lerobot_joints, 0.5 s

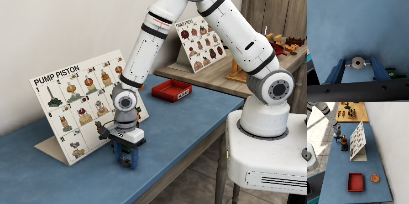R joints -19 36 120 0 24 136, 488 148 20, 0 0 -100, 90 -44 0, 55. Torso joints 490. Base. Camera 259 999 647, 15 -89 -43, -99 -17 0
{"j1.pos": -19.1, "j2.pos": 35.6, "j3.pos": 119.8, "j4.pos": -0.1, "j5.pos": 24.4, "j6.pos": 135.5, "grip.pos": 50, "t1.pos": 490.4, "forward.pos": 0.0, "left.pos": 0.0, "turn_left.pos": 0.0}

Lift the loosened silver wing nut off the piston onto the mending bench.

{"j1.pos": -19.1, "j2.pos": 35.4, "j3.pos": 119.9, "j4.pos": -0.1, "j5.pos": 24.4, "j6.pos": 135.5, "grip.pos": 65, "t1.pos": 490.1, "forward.pos": -0.2, "left.pos": 0.0, "turn_left.pos": 0.0}
